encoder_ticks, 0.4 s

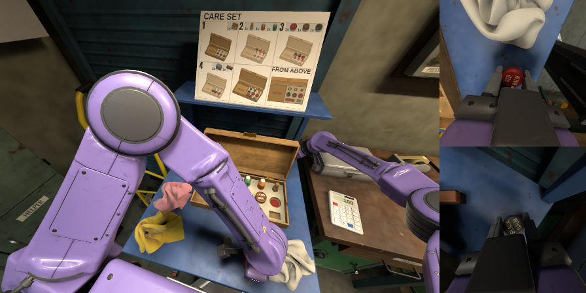R joints 98 26 56 55 -37 -50 -16, 721 -179 851, 37 35 -86, 69 -72 0, 44. L joints 140 -11 60 126 -45 -42 28, 231 -48 843, 0 0 -100, -100 -3 0, 44. Torso joints 692. Base. Camera 129 22 1413, 69 20 -69, 27 -96 0
3168,2343,2689,2679,1623,1480,1864,44,3636,1918,2733,3479,1541,1566,2370,44,692,0,0,2048

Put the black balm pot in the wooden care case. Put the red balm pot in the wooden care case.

3200,2375,2676,2732,1614,1483,1881,37,3644,1967,2762,3485,1580,1508,2362,37,692,0,0,2048
